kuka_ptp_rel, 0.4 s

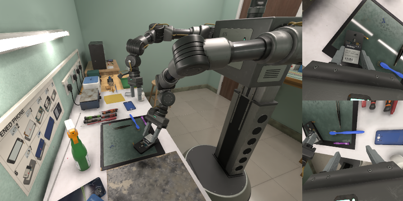R joints 94 15 -110 74 -62 16 -53, 607 -105 143, -1 22 -97, 41 -89 -21, 79. L joints 89 1 -129 91 -71 -29 38, 566 148 44, 45 30 -84, 54 -84 -1, 49. Torso joints 740. Camera 636 651 521, -14 -87 -48, -99 16 0

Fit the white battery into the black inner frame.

R: PTP_REL {A1 -0.49, A2 -0.66, A3 1.52, A4 -3.46, A5 -6.97, A6 -4.57, A7 20.06}
L: PTP_REL {A1 -0.05, A2 0.14, A3 -0.04, A4 0.06, A5 0.12, A6 -0.11, A7 -0.07}
L: GRIP(47.1)
